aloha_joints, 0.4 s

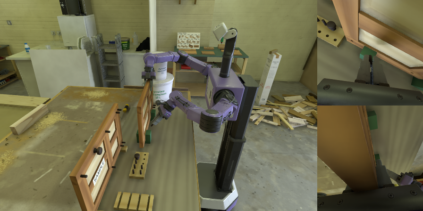R joints 112 19 83 72 95 95 113, 554 13 284, 0 38 -92, -100 0 0, 28. L joints 119 66 61 136 29 92 67, 482 241 165, 61 16 -77, 31 -95 6, 9. Torso joints 787. Base. Camera 358 1207 866, 9 -86 -51, -99 -10 0
[2.078, 1.152, 1.065, 2.380, 0.511, 1.606, 1.169, 0.09, 1.959, 0.331, 1.443, 1.250, 1.663, 1.650, 1.981, 0.30, 0.787, 0.000, 0.000, 0.000]

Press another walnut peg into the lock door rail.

[1.882, 0.841, 1.001, 2.391, -0.031, 1.690, 1.729, 0.00, 1.935, 0.332, 1.442, 1.250, 1.665, 1.628, 1.983, 0.19, 0.786, 0.000, 0.000, 0.000]
